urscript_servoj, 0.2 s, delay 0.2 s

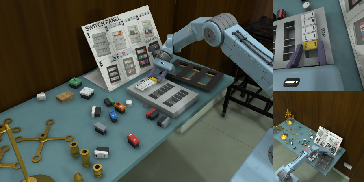R joints 11 64 -11 64 29 104 15, 693 -27 865, -1 83 -56, 100 0 -1, 43. Torso joints 484. Camera 52 750 1475, 57 -60 -57, -73 -69 0
servoj([0.1949, 1.1256, -0.1953, 1.1086, 0.5074, 1.8224, 0.2606])
rq_move(101)
set_torso([0.484])

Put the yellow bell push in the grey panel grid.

servoj([0.1912, 1.1180, -0.1985, 1.1199, 0.5128, 1.8068, 0.2566])
rq_move(48)
